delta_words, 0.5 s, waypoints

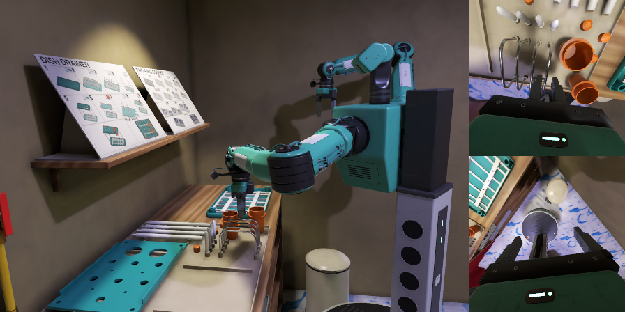R 443 122 1630, 0 100 0, 75 0 66, 110. L 10 423 1113, 0 100 0, 19 0 98, 20. Base. Camera 546, -1 19 98, 100 4 0

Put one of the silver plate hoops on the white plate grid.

R right 0 L right 1 down 26 near 1 B500500500
